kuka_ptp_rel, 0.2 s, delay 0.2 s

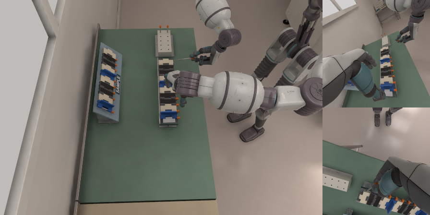R joints 99 32 -112 123 52 -91 -45, 563 -128 133, 73 -54 -41, -31 27 -91, 0, tips 21 44 153, 24 71 155, 9 56 79. L joints 92 34 -75 68 111 -77 -61, 801 126 269, 0 0 -100, 3 100 0, 94, tips 21 0 153, 30 -115 155, 6 -115 155. Torso joints 548. Base. Camera 1166 728 1282, -23 -47 -85, -91 42 1

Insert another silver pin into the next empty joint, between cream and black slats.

R: PTP_REL {A1 -1.79, A2 -5.34, A3 -3.91, A4 -1.82, A5 -7.02, A6 -3.56, A7 1.62}
L: PTP_REL {A1 0.00, A2 0.05, A3 0.00, A4 0.09, A5 0.00, A6 0.02, A7 0.04}
L: GRIP(94.6)
